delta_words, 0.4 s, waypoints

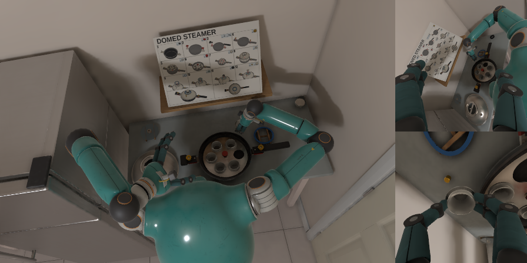R 75 1214 773, -21 94 26, -41 16 -90, 45, tips 0 -31 145, 12 30 147, -12 31 147. L -144 744 369, 47 45 76, 37 68 -64, 126, tips 0 75 145, 12 -74 147, -12 -74 147. Base. Camera 2178, -10 85 52, 99 12 0

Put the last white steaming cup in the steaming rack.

R left 17 up 17 near 99 tipnear 12 ccw 29 tipright 4 close 14t500511497i500491498m500491498 L right 0 B500500500
